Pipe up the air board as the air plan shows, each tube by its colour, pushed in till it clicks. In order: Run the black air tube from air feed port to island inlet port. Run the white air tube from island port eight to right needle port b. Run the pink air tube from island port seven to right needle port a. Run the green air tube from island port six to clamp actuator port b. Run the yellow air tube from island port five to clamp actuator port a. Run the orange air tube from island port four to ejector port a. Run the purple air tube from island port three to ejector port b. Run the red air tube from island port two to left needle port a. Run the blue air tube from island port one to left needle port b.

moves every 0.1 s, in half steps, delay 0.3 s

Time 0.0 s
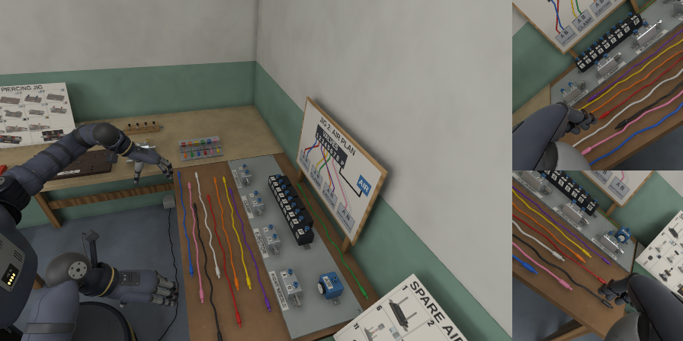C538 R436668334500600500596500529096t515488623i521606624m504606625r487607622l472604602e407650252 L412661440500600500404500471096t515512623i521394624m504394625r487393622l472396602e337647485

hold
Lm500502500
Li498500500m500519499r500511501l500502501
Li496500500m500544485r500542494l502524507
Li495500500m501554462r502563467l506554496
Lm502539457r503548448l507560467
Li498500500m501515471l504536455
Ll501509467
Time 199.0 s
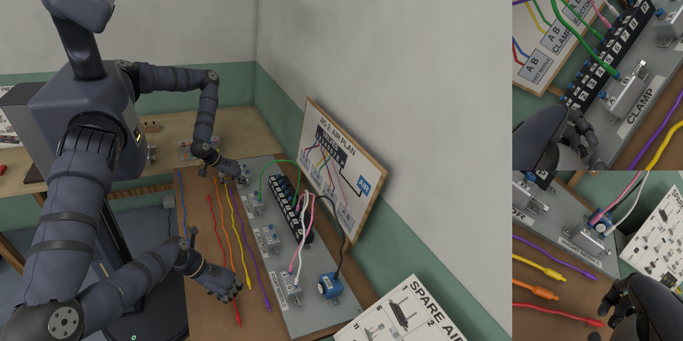C538 R481693345508598482599491494010t518529607i518565608m506544574r490540566l479539559e424604293 L482690465508598517400507504010t518471606i518435608m506457574r491460566l479461560e456606529

L500500500
hold
hold
hold
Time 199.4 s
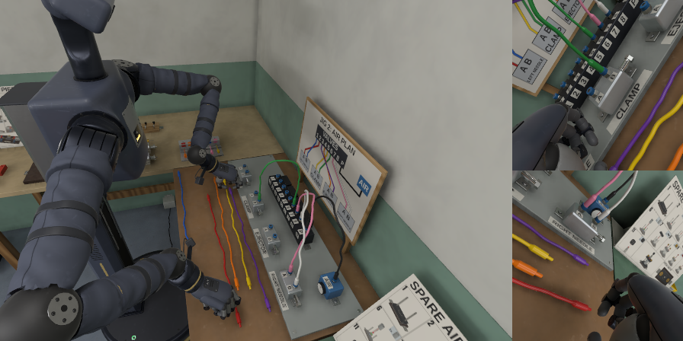C538 R480693337506598479600493495010t518529607i518565608m506544574r490540566l479539559e427595292 L480694462508598521400507504010t518471606i518435608m506457574r491460566l479461560e458608524

hold
L501498502
hold
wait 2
B500500504
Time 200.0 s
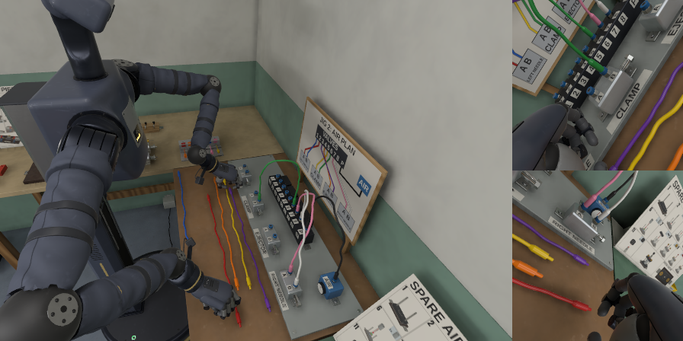C538 R480693337506598479600493495010t518529607i518565608m506544574r490540566l479539559e427596292 L480694463508598520400507504010t518471606i518435608m506457574r491460566l479461560e457608524

B500500518
B500500536
R501498502 L499500504 B500500552
L499502504500500500500 B500500559
R501498502500498500500 B500500560
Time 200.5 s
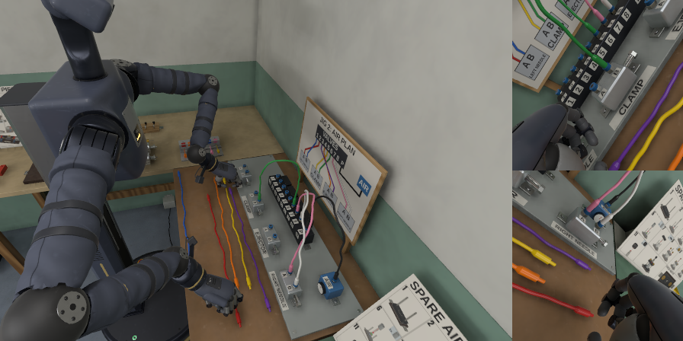C538 R482693339506598479600493497010t518529607i518565608m506544574r490540566l479539559e430596293 L479693464507598521400507502010t518471606i518435608m506457574r491460566l479461560e455608526

L498500499 B500500553
B500500540
B500500521
R499500498
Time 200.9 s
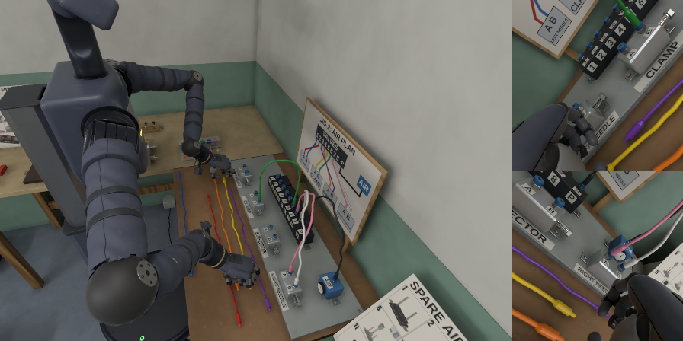C538 R495693357510598481599493514010t518529607i518565608m506544574r490540566l479539559e451596302 L471694480504598522401507486010t518471606i518435608m506457574r491460566l479461560e438609537

L503500497
hold
L500500500
hold
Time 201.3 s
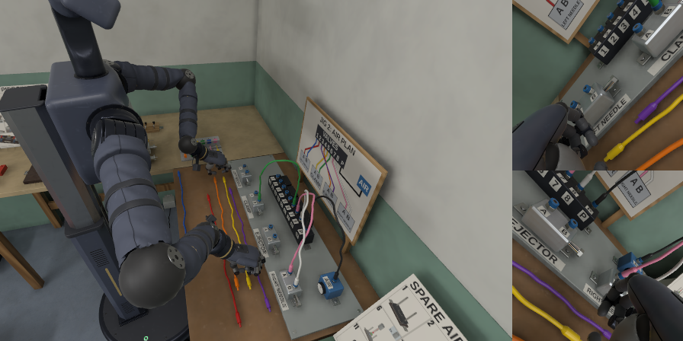C538 R499693366511598481597493522010t518529607i518565608m506544574r490540566l479539559e460595308 L466694487502598522403507478010t518471606i518435608m506457574r491460566l479461560e428609541

hold
R498500499
hold
hold
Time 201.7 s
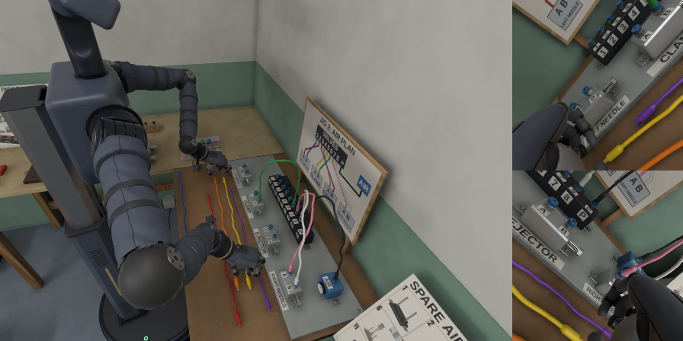C538 R499693365511598482597493522010t518529607i518565608m506544574r490540566l479539559e460595308 L467694486502598522403507478010t518471606i518435608m506457574r491460566l479461560e429609540

L500502500498500499500
L505510505491500504500
L510522509481500507500
L513526512475500510500
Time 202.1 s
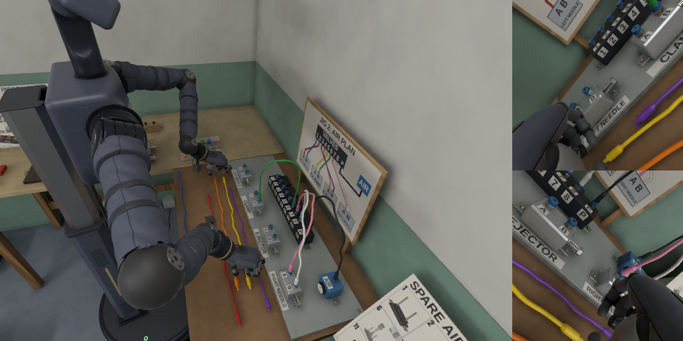C538 R499693365511598482597493522010t518529607i518565608m506544574r490540566l479539559e460595308 L467694486502598522403507479010t518471606i518435608m506457574r491460566l479461560e429609540

L511530511472498511500
L513534512477498508500
L512540509486500505500e491510504
L509538506e499514496
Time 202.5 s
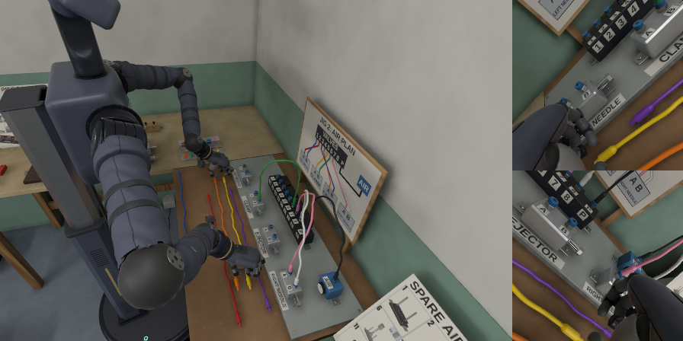C538 R499693365511598482597493522010t518529607i518565608m506544574r490540566l479539559e460595308 L468698487498599510402500478010t518471606i518435608m506457574r491460566l479461560e425608544

L503530503498500499500e500516494
L499516502
L498506499
hold
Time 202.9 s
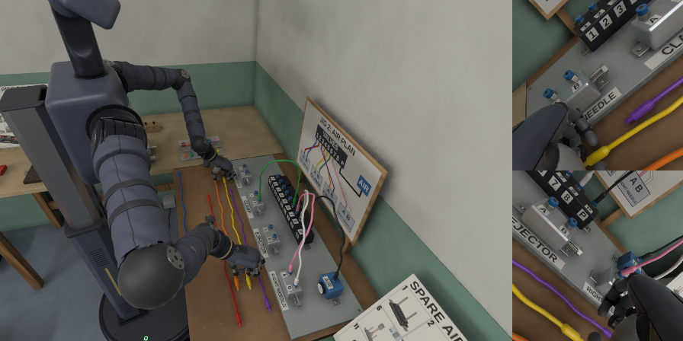C538 R499693365511598482597493522010t518529607i518565608m506544574r490540566l479539559e460595308 L471707489493600499403493478010t518471606i518435608m506457574r491460566l479461560e422610545

L500500500t499496501i500505500
hold
Lt500496500i501505499
Li501506500
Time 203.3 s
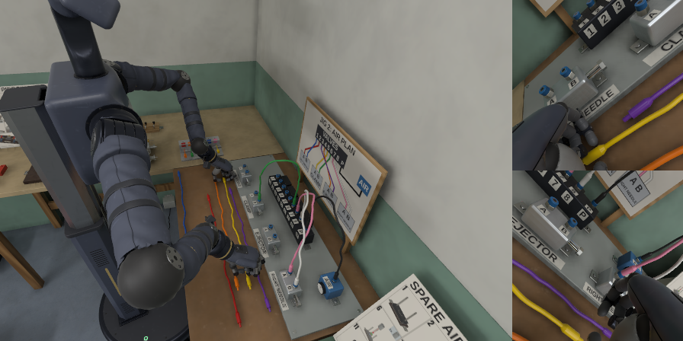C538 R499693365511598482597493522010t518529607i518565608m506544574r490540566l479539559e460595308 L471708489494600498403493478010t518471606i518435608m506457574r491460566l479461560e422612545

Lt500498500
Lt500498500i500505500
Li500501500
Lt500499498i500502498m500500499
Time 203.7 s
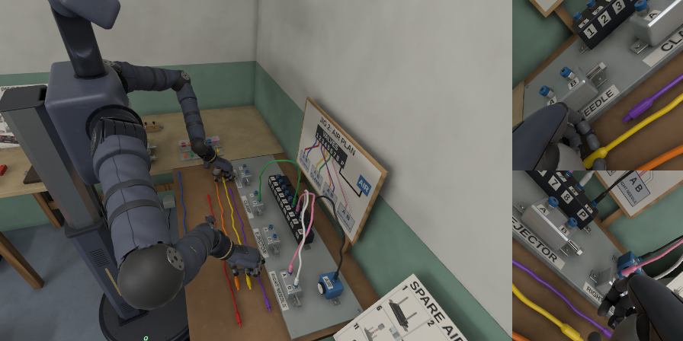C538 R499693365511598482597493522010t518529607i518565608m506544574r490540566l479539559e460595308 L471708489493600498403493478002t518467606i519442608m506457574r491460566l479461560e422612545

Lt501497497i501505497m500500497r499500497l500500498
Lt501495497i501506496
Li501506497m500500497r500500497l501500497
Lm500500497r500500497
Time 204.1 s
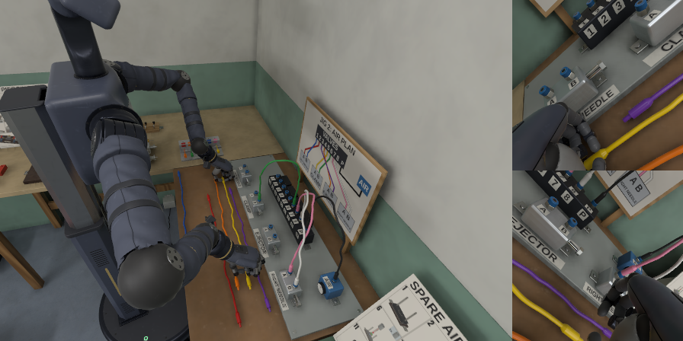C538 R499693365511598482597493522010t518529607i518565608m506544574r490540566l479539559e460595308 L471708489494600498403493478001t517467606i519444608m506457574r491460566l479461560e422612545

Lm500500497l501499497
Lm500500497r500500497
hold
Lt500495497m500500497r500499497l500500498
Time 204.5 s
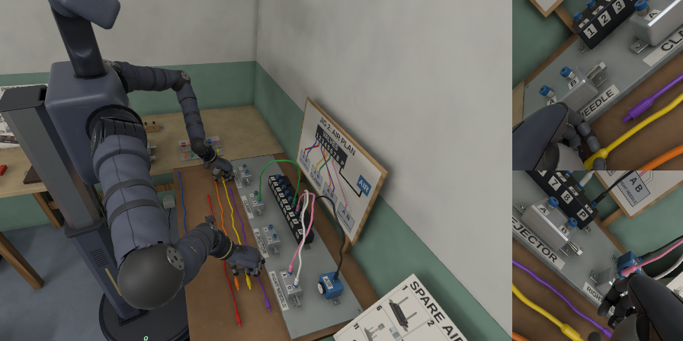C538 R499693365511598482597493522010t518529607i518565608m506544574r490540566l479539559e460595308 L471708489494600498403493478001t518466607i519444608m507456570r490460562l479461556e422612545

hold
R496504515 L496496514m500500497r500499498l500500498e484500512
R493510535 L494490531e464500527
R490512545 L490490543m500499498r500499498l500499499e459496530
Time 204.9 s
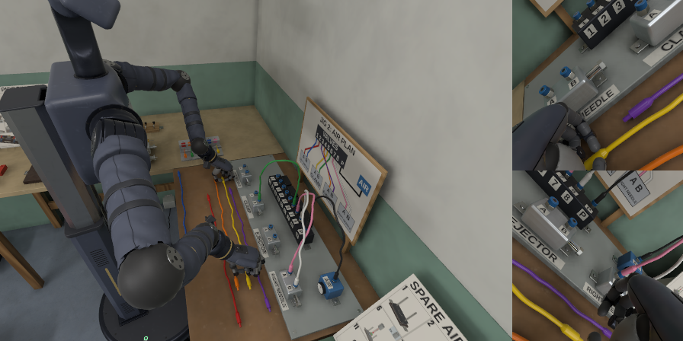C538 R499693365511598482597493522010t518529607i518565608m506544574r490540566l479539559e460595308 L471708489494600498403493478001t518466607i519444608m507456566r490459559l479460553e422612545

R488512544 L490498545
R490512539 L491502539
R494510529 L494504529r499499499l500499499
R497506518 L497502518
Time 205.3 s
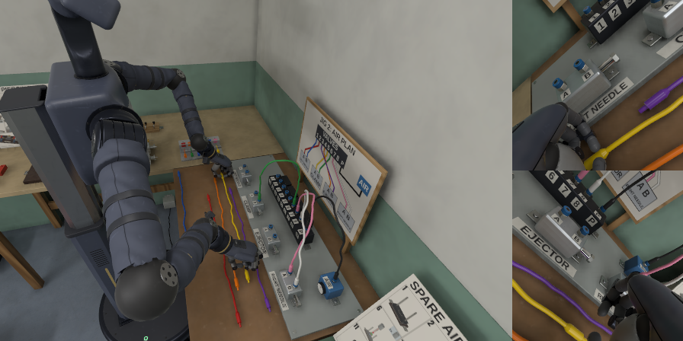C538 R497695372511598482597493522010t518529607i518565608m506544574r490540566l479539559e456605308 L469706496493600498403493478001t518466607i519444608m507456563r490458557l479460552e416611549

hold
hold
hold
R501510498508500502500
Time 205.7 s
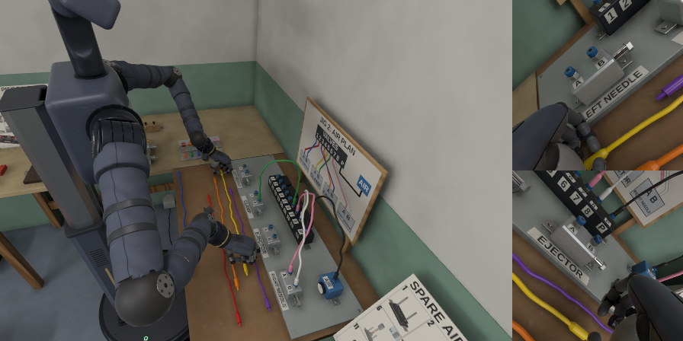C538 R496697378511598482597493522010t518529607i518565608m506544574r490540566l479539559e453615310 L468707501494600498403493478002t518466607i519444608m507455563r490457556l478458551e412610552

R503518497517500505500
R503522495523498508500
R503522497523498508500
R503526497517500505500
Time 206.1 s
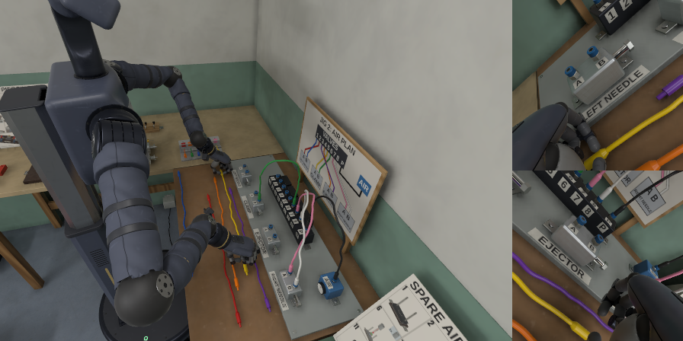C538 R496699378510598485597493522010t518529607i518565608m506544574r490540566l479539559e452615309 L468707501494600498403493478002t518466607i519444608m507455563r490457556l478458551e412610552

R502530499512500503500
R500530500
R500524500
R500514500
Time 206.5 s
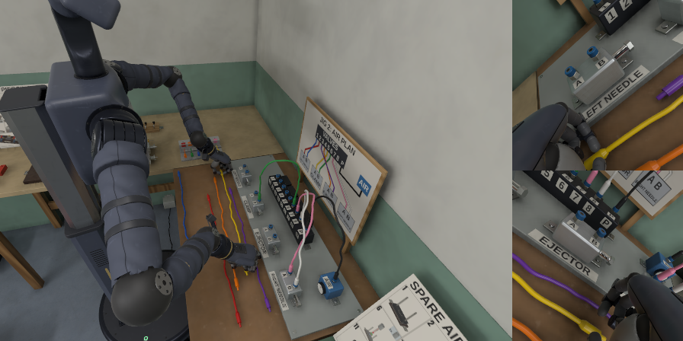C538 R497703378506600499598495521010t518529607i518565608m506544574r490540566l479539559e453611308 L468707501494600498403493478002t518466607i519444608m507455563r490457556l478458551e412610552

hold
hold
Rt500504499i500496500
Rt500505499i500495500
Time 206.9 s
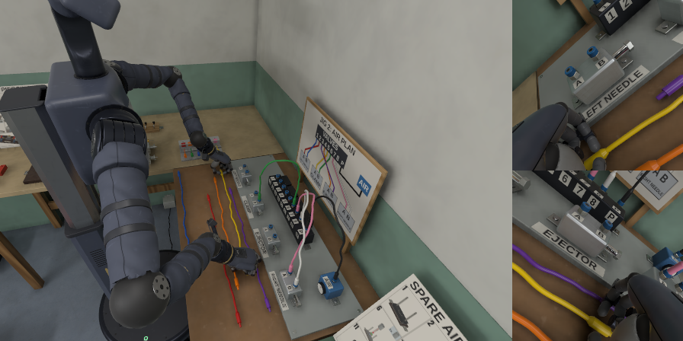C538 R497708378505600501598495522010t518529607i518565608m506544574r490540566l479539559e451614309 L468707501494600498403493478002t518466607i519444608m507455563r490457556l478458551e412610552

Rt500504500i500495500
Ri501495500
Rt500502500i501495500
Rt500502500i501495500
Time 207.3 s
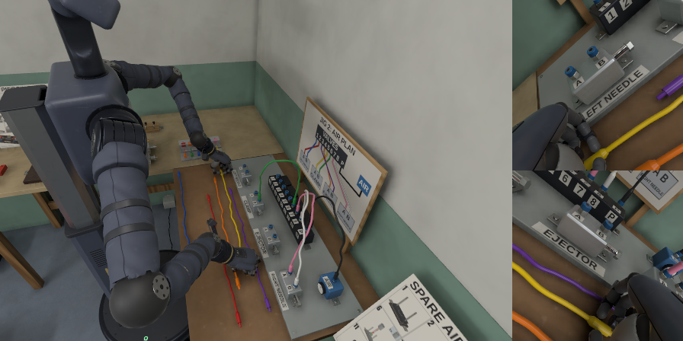C538 R497708378505600501598495522006t517532606i518562608m506544574r490540566l479539559e451614309 L468707501494600498403493478002t518466607i519444608m507455563r490457556l478458551e412610552

Rt500503500i500495500
Rt500500499i500498499
Rt501504497i501496497m500500498r500500498l500500499
Rt501507496i501493496m500500497r500500497l501500497
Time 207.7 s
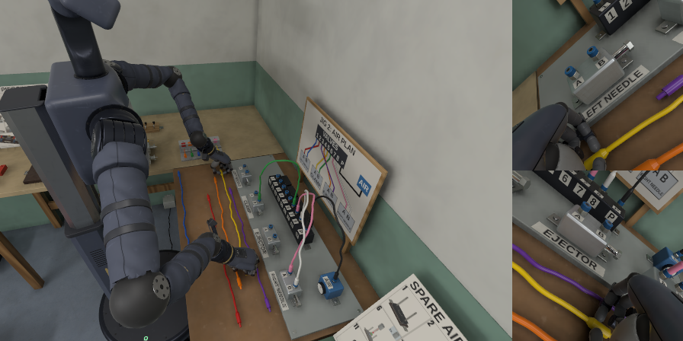C538 R497708378505600501598495522001t517534607i519557608m506544574r490540566l479539559e451614309 L468707501494600498403493478002t518466607i519444608m507455563r490457556l478458551e412610552

Rm500500497
Rm500500497r500500497l501500497
Rm500500497r500500497
Rm500500497r500500497l500500498
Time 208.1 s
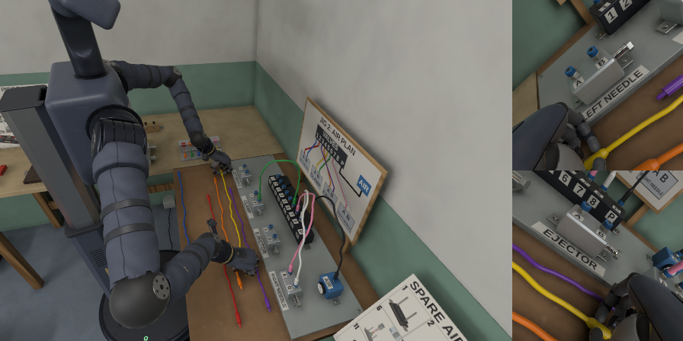C538 R497708378505600501598495522001t518534606i519556608m506544572r490540564l479539557e451614309 L468707501494600498403493478002t518466607i519444608m507455563r490457556l478458551e412610552

Rm500500497r500500497l500500498
R500496500 L500496500
R500478500m500500497r500501498l500501498 L500476500
R506456500501498496500t500506497i501494497m500500497l500501498 L501454498501500498500t499496497i501505497
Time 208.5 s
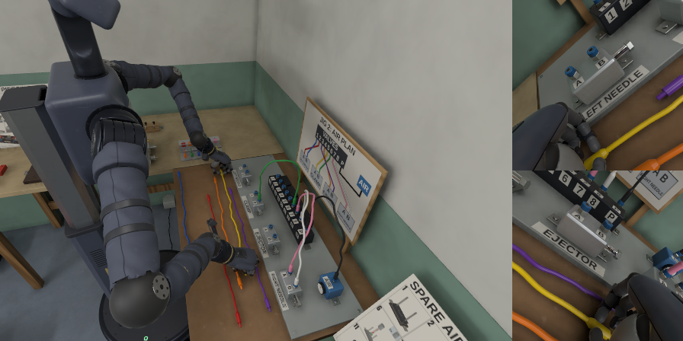C538 R497708378505600501598495522001t518534606i519556608m506544568r491540560l479539555e451614309 L468707501494600498403493478002t518466607i519444608m507455563r490457556l478458551e412610552

R521444498503496490500r499501498 L503438490504498486500e491478512
R539444494504496486500m500501498l500501499 L505432483506496477500e492488508
R557466489504496485500r499501499l500501499 L515450477506496471500e499510498
R568494487504496485500r500502499 L528478474506496469500
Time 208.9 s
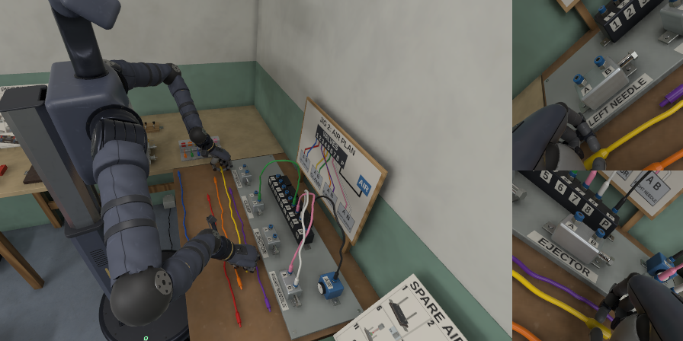C538 R498702378507600502597493522001t518534606i519556608m506544564r491541558l479540552e453610308 L468700501495600499403495478002t517466606i518444608m507455563r490457556l478458551e411608554

R563520490504496486500 L530512479506496477500
R543540495503496490500 L528534489504496486500
R523544500 L518542496502498492500
R510536501 L508536500e508520488
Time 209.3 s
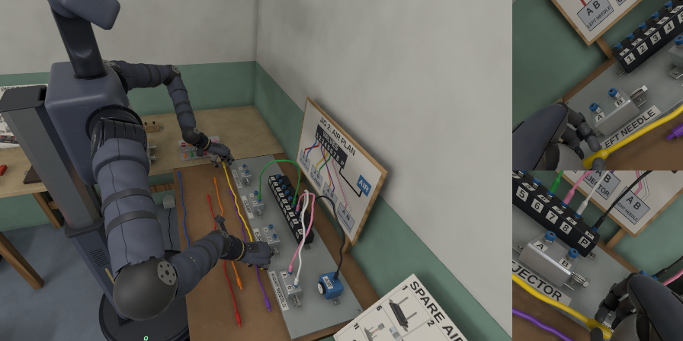C538 R511697376518598505595482525001t517534606i519556608m506545563r490542556l478541551e456604307 L473692496516599504405517475002t517466606i518444608m507455563r490457556l478458551e410609553

R504518501 L503522503
hold
R500502500
hold
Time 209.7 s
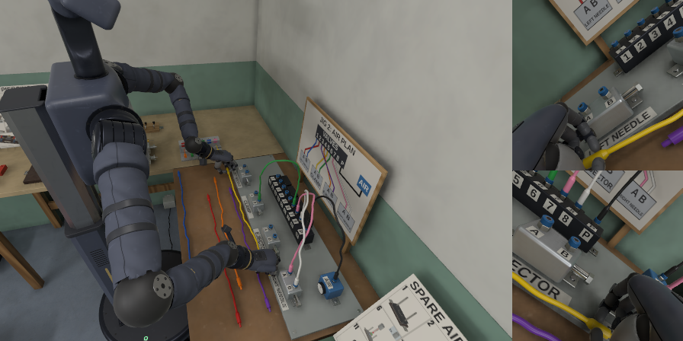C538 R516705375520598506594479526001t517534606i519556608m506545563r490543556l478541551e452614309 L476699495521598506406521474001t517466606i518444608m507455563r490457556l478458551e413616549

hold
R502506501t501504499i501495498m500500501
R502510501498502499500t501503499i501496498m500500502r500500501l500500501
R502510501486504496500m500499503r500499502l500499502
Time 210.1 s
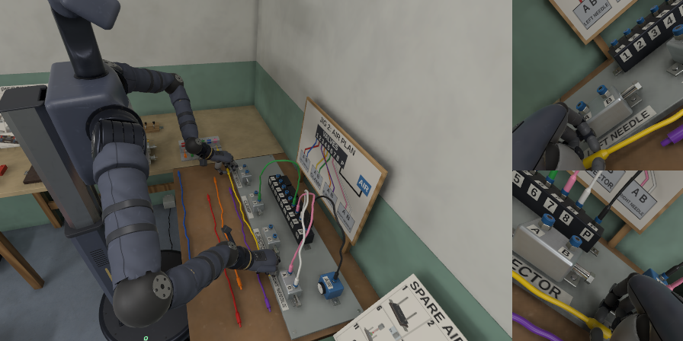C538 R516705376521598506594478526001t517534606i518556608m506545563r490543556l478541551e452615309 L477700496521598506406522474001t517466606i518443608m507455563r490457556l478458551e413617549

R502510501473506493500t500502500i500497499m500499503r500499503l501499502
R501510502467508491500m500499503r500499503l501499502
R500508500465508493500t500501500i500498499m500500503l501499502e501546525
R500508500465508493500r500500502l500500502e501546527
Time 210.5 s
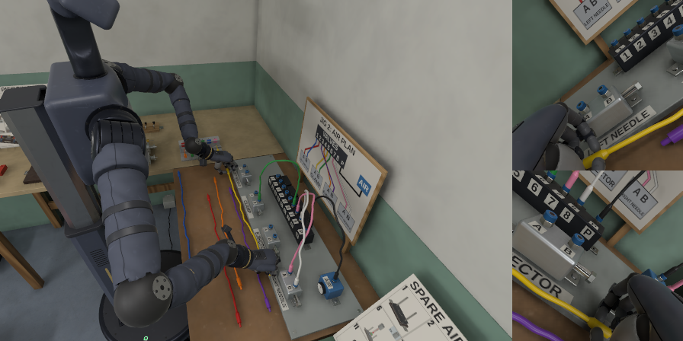C538 R516706375523597499594478526000t518535606i519556608m506544565r490542558l478541552e452617310 L476700496521598506406522474001t517466606i518443608m507455563r490457556l478458551e413617549

R502508501465508493500m500500502r500500502l500500502
R500506500465508491500m500500502
R498506499465508491500
R500506500465508493500r500500501
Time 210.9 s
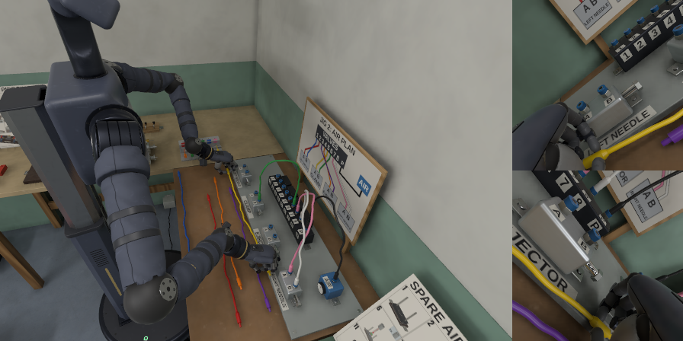C538 R516706375529592474594478526001t517535606i519557607m506544568r490541561l479540555e452626315 L477700496521598506406522474001t517466606i518443608m507455563r490457556l478458551e413616549

R500506500467508493500m500500501l500500501
R501506498478506496500t501501500
Ri500497500
hold
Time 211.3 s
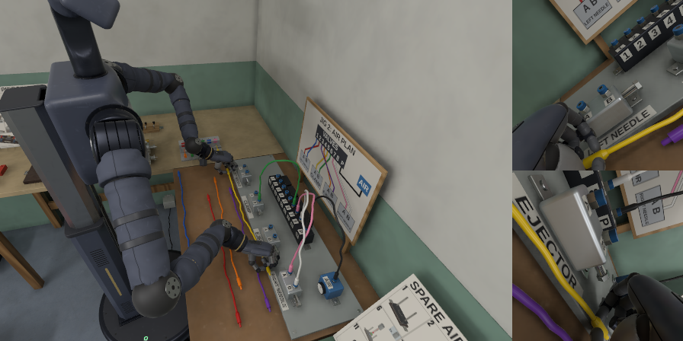C538 R516705375532582453594478526001t517534606i519557607m506544570r490541562l479540556e451636322 L476700496521598506406522474001t517466606i518443608m507455563r490457556l478458551e413616549

R499506498500500500500
hold
hold
R496500515t501502499i501496499 L501500521
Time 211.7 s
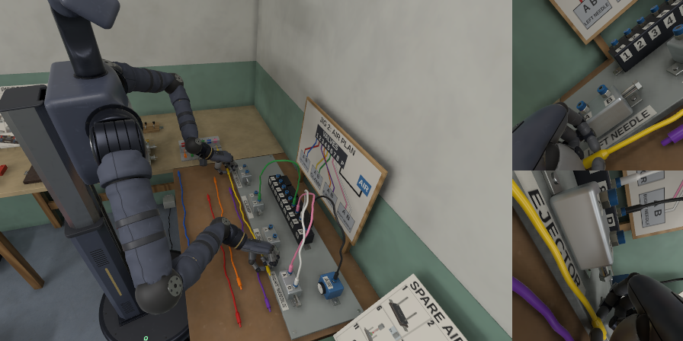C538 R516705374533577445594478526001t517534606i518557608m506543570r490541563l478540557e450640325 L477700496521598506406522474001t517466606i518443608m507455563r490457556l478458551e413616549

R486490536t501505498i501494498m500500499r500500499l501500499 L501500542
R467470545m500500497r500500497l501501498 L500500554
R451452545502500501500e497508505 L497500557e471478523
R451456543m500500497r500500497l500500498 L497502555e473478522
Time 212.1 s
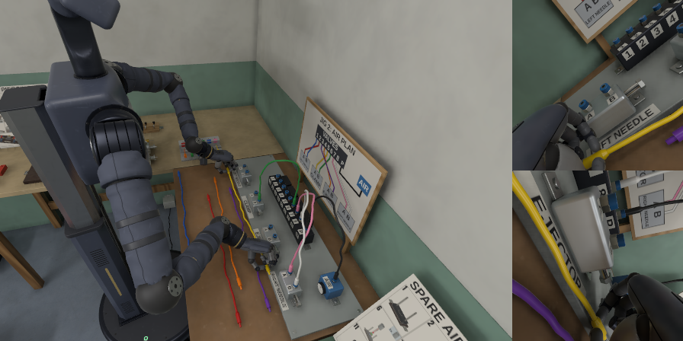C538 R516705376533577445594478526001t518534606i519557608m506543570r490541563l478540557e450641325 L477700498521598506406522474001t517466606i518443608m507455563r490457556l478458551e412616550

R467472539502500501500m500500497r500501497l500500498 L499506549e477484517
R487500525m500500497l500500498 L504520530
R503520511r499501498l500501498 L511528513
R506520502m500501498r499501498l500501498 L508520502
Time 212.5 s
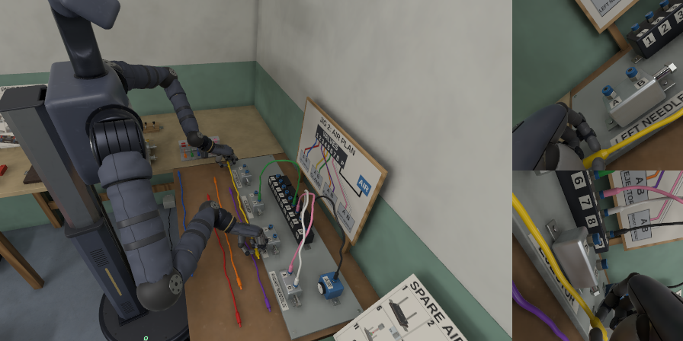C538 R506696386533578447594478526001t518534606i519556608m507544567r490541559l479541554e449644328 L476701510521598506406522474001t517466606i518443608m507455563r490457556l478458551e406612554

R502508499 L502506499
hold
hold
L500502500
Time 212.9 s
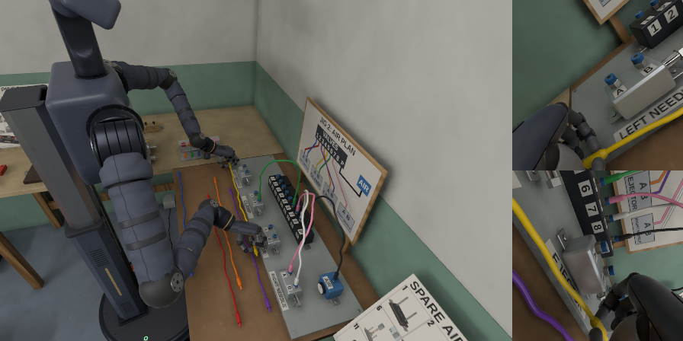C538 R506699388532578447594478526001t518534606i519556608m507544564r490543556l478542552e448647331 L478705513521598506406521474001t517466606i518443608m507455563r490457556l478458551e405613554

hold
L500502500
L500504500t501497498
hold
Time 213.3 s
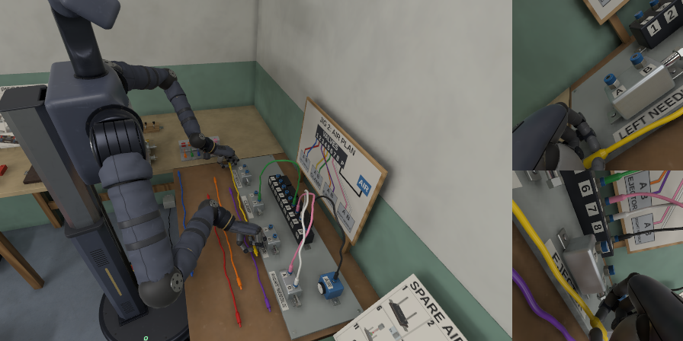C538 R506699388533578447594478526001t518534606i519556608m507545563r490543556l478542551e448647331 L478705513521598506406522474001t517466606i518443608m507455563r490457556l478458551e405613554

hold
L502510501t501498499i501504498r500500501l500500501
L502514501502500501500t501499499m500500501
L502514501514498504500i500503499m500500503r500500502l501501502
L500510500527494507500t500501501r500501503l501501502
L501510498534492511500i500502500m500501503r500501503l501501503e552510469
